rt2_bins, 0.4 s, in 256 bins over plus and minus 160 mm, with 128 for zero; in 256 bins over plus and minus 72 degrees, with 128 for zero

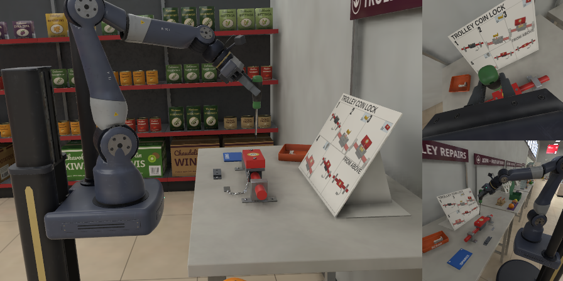R 477 98 303, 72 -5 -69, -17 -98 -11, 33. Base. Camera 317 -1100 432, 1 97 -23, 100 -2 -4

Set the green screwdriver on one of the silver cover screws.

0 117 159 103 118 126 139 253 128 128 128
